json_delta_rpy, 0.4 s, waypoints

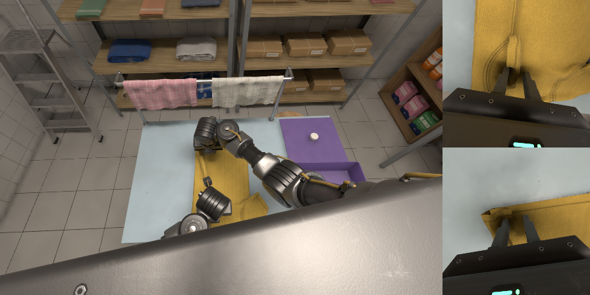R 540 -53 25, 17 -3 -98, -17 -99 0, 30. L 283 -26 25, 11 -2 -99, -17 -99 0, 30. Base. Head -12 60. Camera 115 -14 787, 49 -10 -87, -21 -98 0

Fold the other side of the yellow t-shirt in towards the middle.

{"right": {"position": {"x": -5.7, "y": -28.8, "z": 5.7}, "grip": 0.33}, "left": {"position": {"x": -3.4, "y": -25.5, "z": 4.9}, "rotation": {"roll": -0.1, "pitch": -0.5, "yaw": 0.1}, "grip": 0.34}, "base": {"forward": 0.1, "left": 0.0, "turn_left": 0.0}, "head": {"pan": -0.1, "tilt": -0.1}}
